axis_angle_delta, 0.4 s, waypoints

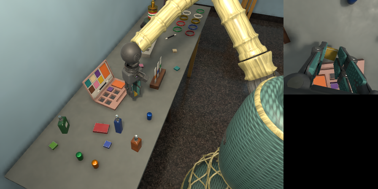R 645 -121 70, -1 -1 -100, 54 84 -1, 27. Camera 395 515 795, 21 -64 -74, -95 -31 0

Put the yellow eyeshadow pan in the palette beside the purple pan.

position: 7.9 -1.7 0.0; rotation: 0.02 -0.02 1.00 16.9; gripper: 2.3
